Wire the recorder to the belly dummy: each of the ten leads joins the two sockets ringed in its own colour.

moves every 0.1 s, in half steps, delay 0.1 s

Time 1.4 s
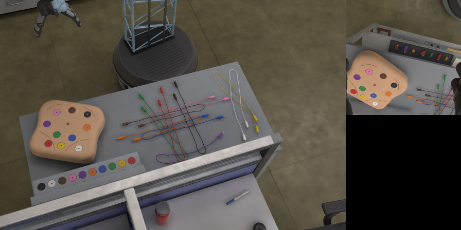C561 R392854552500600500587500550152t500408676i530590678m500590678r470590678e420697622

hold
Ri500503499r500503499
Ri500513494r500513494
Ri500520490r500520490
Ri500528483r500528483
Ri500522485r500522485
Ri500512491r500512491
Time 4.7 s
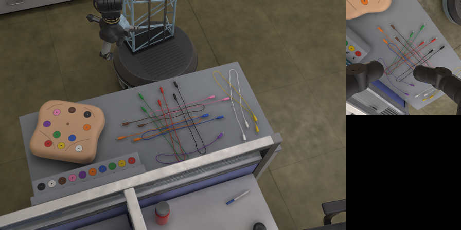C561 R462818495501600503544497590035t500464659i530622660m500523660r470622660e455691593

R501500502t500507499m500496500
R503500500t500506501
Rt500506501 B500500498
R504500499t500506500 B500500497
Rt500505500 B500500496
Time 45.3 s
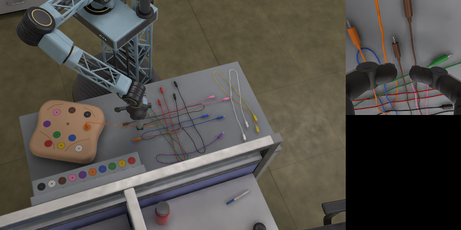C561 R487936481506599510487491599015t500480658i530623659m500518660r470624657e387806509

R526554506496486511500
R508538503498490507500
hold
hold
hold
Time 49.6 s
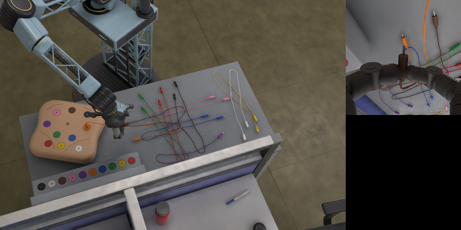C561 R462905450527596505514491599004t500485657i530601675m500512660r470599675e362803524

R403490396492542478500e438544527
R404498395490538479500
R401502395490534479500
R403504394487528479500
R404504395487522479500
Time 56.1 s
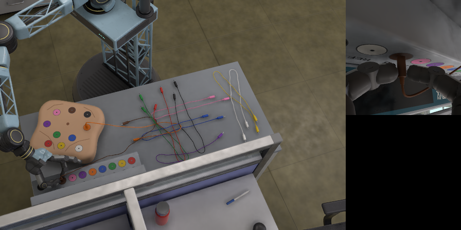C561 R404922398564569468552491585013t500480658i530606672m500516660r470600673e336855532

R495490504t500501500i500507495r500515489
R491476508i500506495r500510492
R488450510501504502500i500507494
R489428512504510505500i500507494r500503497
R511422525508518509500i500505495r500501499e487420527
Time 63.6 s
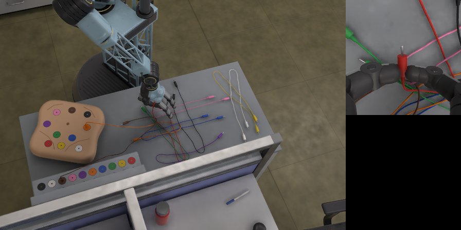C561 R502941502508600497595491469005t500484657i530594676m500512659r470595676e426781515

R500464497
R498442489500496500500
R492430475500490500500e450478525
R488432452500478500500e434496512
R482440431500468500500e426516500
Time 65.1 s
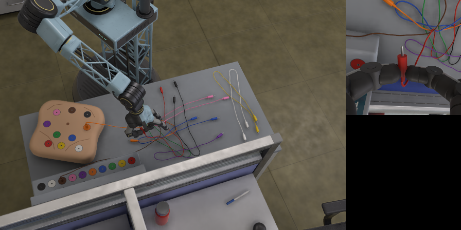C561 R490903441521597486582490556005t500484657i530594676m500512659r470595676e384799514

R479516396457460463500e416572507
R482524418462466462500e427574505
R486540446467470465500e433584502
R488558474474472470500e433602502
R492564494482478476500e443602501
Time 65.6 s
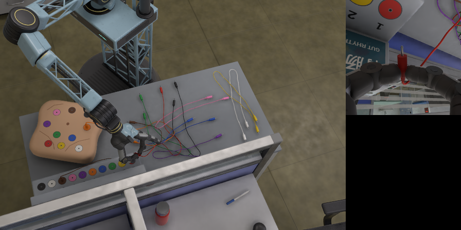C561 R486908419556578470557491582005t500484657i530594676m500512659r470595676e366820514

R495556504490488485500
R497534505
hold
R500504503499500498500
hold
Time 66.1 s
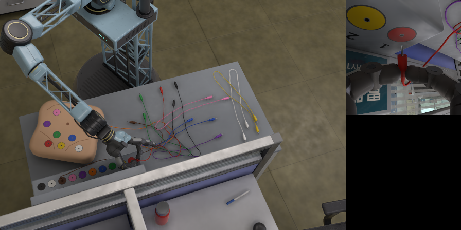C561 R485918419565570470549491587005t500484657i530594676m500512659r470595676e361830514

hold
hold
R498508501
R494516502
R493518504
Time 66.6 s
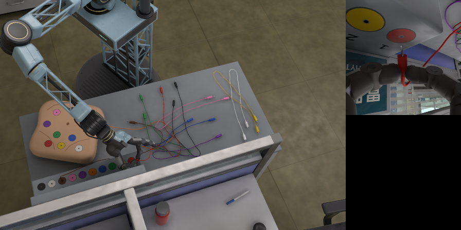C561 R485919419565570470549491587005t500484657i530594676m500512659r470595676e360831514

R493512504
R494506502
hold
hold
R495500504t500510495m500484491
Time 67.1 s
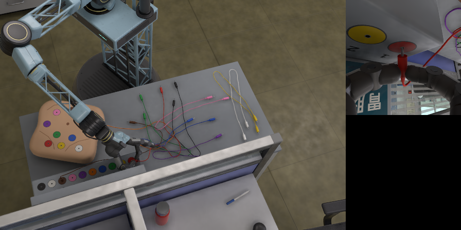C561 R484921420565570470549492587005t500485657i530594676m500512659r470595676e359832514

R491500505t500509496m500486492
R487498509t500508496m500487493
R484496509
R481496511t500507496m500488494
R479498513
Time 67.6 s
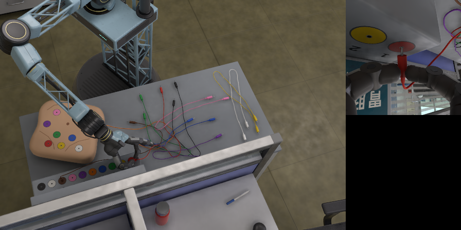C561 R482920421565570470549492587005t500484658i530594676m500512660r470595676e357831516

R482500513m500489494
R485502510500500497500
R491502508
R494502505500500500500m500490495
R500500503
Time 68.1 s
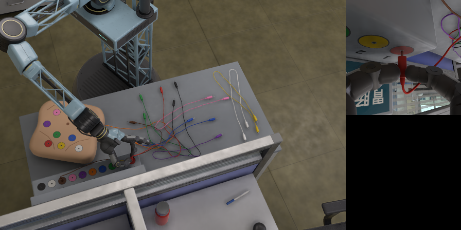C561 R478920423566569470549491587005t500484658i530594676m500512660r470595676e354832519

Rt500507496m500491495r500499500
Rt500506496m500492496
hold
R501504502t500511493i500504498m500484491r500504498
R500508503t500517489i500505498m500475484r500505498
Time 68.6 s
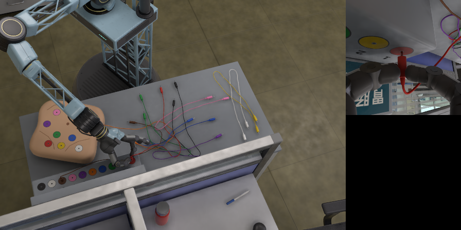C561 R478920423565569469549492587005t500484658i530594676m500512660r470594676e354832518

R500514503t500519487i500503499m500473481r500503499
R500518503i500499500m500472481r500499500
R500522503i500497501r500497501
R500522503
R500520503i500499501
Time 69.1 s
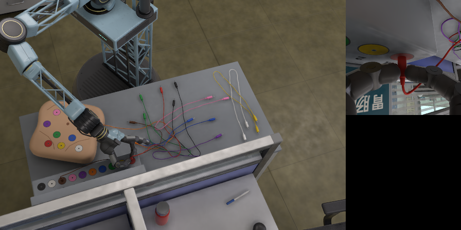C561 R478922423566569469549492587005t500484658i530596675m500512660r470596675e354833518

hold
hold
R500514503
R500510503t500515491m500478486
R500504503t500505497m500492496
R500500503502500499500t500499500m500499500
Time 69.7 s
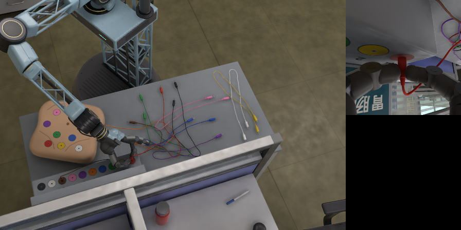C561 R478922423565569469549492587005t500484658i530595676m500512660r470596676e354833518

Rm500501500
Rt500499500
Rt500499500m500502500
Rt500497500m500504500
Rt500495500i500510495m500506500r500510495
Ri500517491r500516491
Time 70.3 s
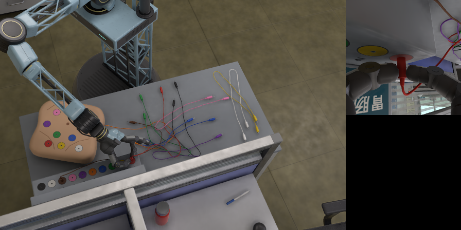C561 R478922423566569470549492587011t500481658i530595676m500515660r470596675e354833518

Rt500498500i500522486r500517490
R497490503t500501500i500516489m500501500r500515490
R492476507i500513490r500512492
R489456509504504505500i500508493r500509493e498460513
R488438508508510512500r500507494e518420511
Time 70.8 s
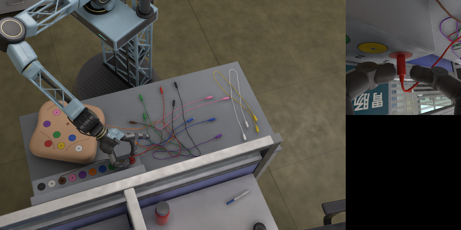C561 R477919424566569470549491587017t500479658i530621660m500519660r470619661e353830520

R499430514514514519500i500503498e542388506
R515438529519516526500e564378500
R527448543523520530500e575390496
R539460554526522533500e587402491
R554478572530522535500e608408484
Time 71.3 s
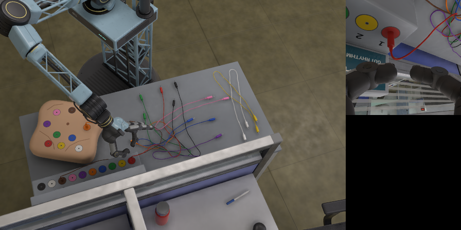C561 R478906429549582472561490579016t500479658i530625657m500519660r470624657e364807521

R569496589533524535500e625418477
R578514599537526534500
R578524602537528531500
R575536605535528525500
R572546605530528519500e599496470
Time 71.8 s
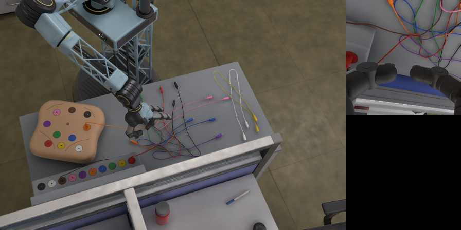C561 R493906452519598490579491560016t500479658i530625657m500519660r470624657e393789516

R569556604522528513500e583502476
R565562600514528507500e573500484
R563564601505528503500e572492491
R560564597503528500500
R556564592502528499500
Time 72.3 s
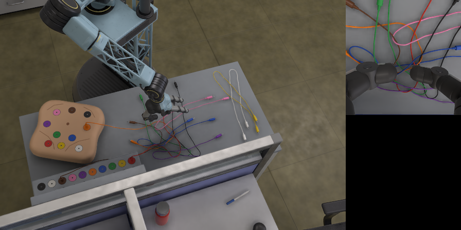C561 R512921481508600502594492534016t500479658i530625657m500519660r470624657e419786512

R552562585502526499500
R547554576500522500500
R542550567500520500500e572500501
R535552559499520498500e568506499
R529556552499520498500
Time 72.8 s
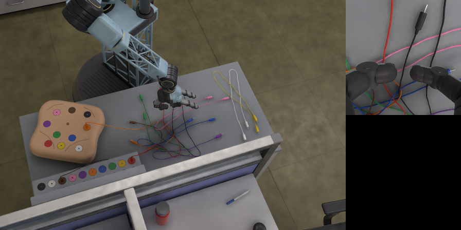C561 R524936500508600501599492513016t500479658i530625657m500519660r470624657e439786512

R519548531500516500500
R508536512502510499500
R500520500
R497506500
hold
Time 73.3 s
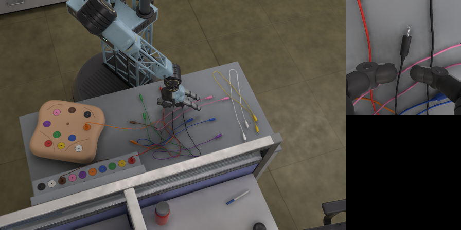C561 R527946506509600500600491503016t500479658i530625657m500519660r470624657e446788511

hold
hold
R501500502
R501504507500506500500
R502510514500514500500
